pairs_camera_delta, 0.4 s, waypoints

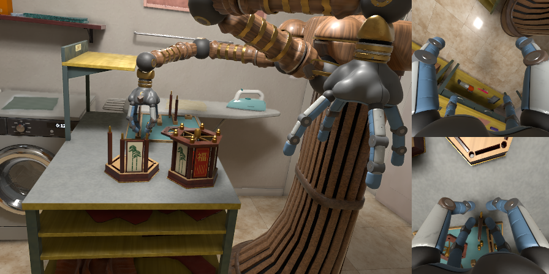R -276 -39 1355, -11 96 26, -73 -25 63, 42, tips 0 -31 179, 31 0 179, 0 31 178, -31 0 179. L 273 32 615, -11 94 33, -2 -34 94, 195, tips 0 110 179, 110 0 179, 0 -110 179, -110 0 179. Base. Camera 544, 10 -94 -33

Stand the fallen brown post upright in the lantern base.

R: position x=-10 y=+15 z=+82 rotation rx=-1.6 ry=+3.2 rz=+0.8 grip=+1 thumb thumb_x=+0 thumb_y=-1 thumb_z=+0 index index_x=+1 index_y=+0 index_z=-1 middle middle_x=+0 middle_y=+0 middle_z=+0 ring ring_x=+0 ring_y=+0 ring_z=+0 | L: position x=+0 y=-1 z=+1 rotation rx=-0.1 ry=+0.0 rz=+0.0 | base forward=+0 left=+0 turn_left=+0.0
